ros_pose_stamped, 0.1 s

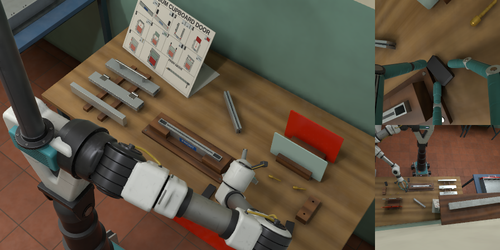R 525 -302 28, 57 22 -79, -74 -27 -61, 44, tips 0 -28 200, 25 14 200, -25 14 200. Base. Camera -410 -686 1569, 51 34 -79, 55 -84 0
pose: {position: {x: 0.5251, y: -0.3020, z: 0.0283}, orientation: {x: -0.776, y: 0.541, z: -0.184, w: 0.268}}
gripper: {position: 0.0437}
thumb: {thumb_x: 0.0000, thumb_y: -0.0284, thumb_z: 0.1998}
index: {index_x: 0.0246, index_y: 0.0138, index_z: 0.1998}
middle: {middle_x: -0.0246, middle_y: 0.0138, middle_z: 0.1998}
base: {forward: 0.0000, left: 0.0000, turn_left: 0.000}

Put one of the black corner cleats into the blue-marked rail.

pose: {position: {x: 0.5267, y: -0.3060, z: 0.0259}, orientation: {x: -0.776, y: 0.541, z: -0.184, w: 0.268}}
gripper: {position: 0.0433}
thumb: {thumb_x: 0.0000, thumb_y: -0.0286, thumb_z: 0.1998}
index: {index_x: 0.0242, index_y: 0.0138, index_z: 0.1994}
middle: {middle_x: -0.0242, middle_y: 0.0138, middle_z: 0.1994}
